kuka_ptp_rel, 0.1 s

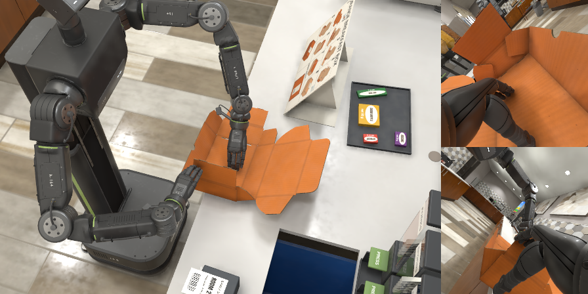R joints 12 49 -24 101 120 -65 -81, 414 -157 996, 3 58 -81, 5 81 58, 81, tips 13 -11 103, 18 87 105, 3 90 105, -11 90 102, -24 88 86. L joints 95 15 -146 82 11 17 75, 505 37 903, 1 -3 -100, -13 99 -3, 81, tips 13 9 103, 18 -89 104, 4 -90 105, -11 -90 102, -24 -88 86. Torso joints 839. Base. Camera 789 -848 2323, -20 53 -83, 95 30 -3

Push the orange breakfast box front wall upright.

R: PTP_REL {A1 -1.60, A2 2.11, A3 0.93, A4 0.64, A5 1.52, A6 0.17, A7 -0.88}
